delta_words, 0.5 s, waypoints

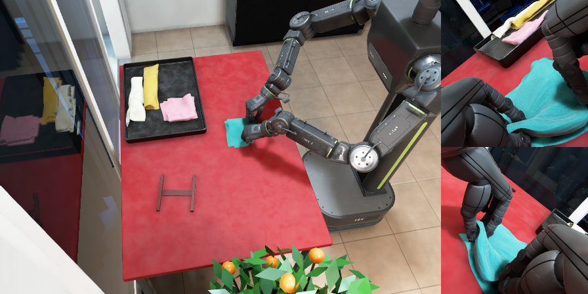R 140 1134 964, -12 96 -24, -90 -21 -39, 0, tips 13 31 105, 19 36 103, 6 39 105, -9 36 47, -19 35 43. L 121 1145 885, -11 98 19, 99 12 -8, 1, tips 13 -28 105, 21 -43 105, 2 -41 105, -8 -33 49, -18 -34 44. Base. Camera 1161, 1 81 59, 100 -1 0

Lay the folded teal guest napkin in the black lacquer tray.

R left 5 up 12 away 1 tipaway 1 tipright 1t501515495i499498499m498494497r500500500l500500500 L right 5 up 17 near 4 tipaway 0 close 1t502474489i496512495m503509495r500499499l500500499 B500500500
